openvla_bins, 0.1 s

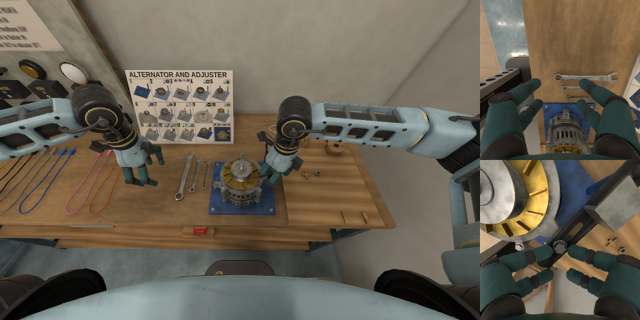R 114 48 513, 2 60 80, 75 -54 39, 17, tips 19 -17 109, 19 17 109, -19 16 109, -19 -16 109. L -258 34 484, 0 58 82, 1 -82 58, 55, tips 19 35 132, 19 -36 131, -19 -35 131, -19 35 131. Base. Head 0 54. Camera 578, 0 -58 -81

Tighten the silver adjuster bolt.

128 128 129 128 122 120 39 128 128 128 128 128 128 128 128 128 128 128 128 128 128 128 128 128 128 125 128 128 128 128 128 128 128 128 128 128 128 128 128 128 128 128 128
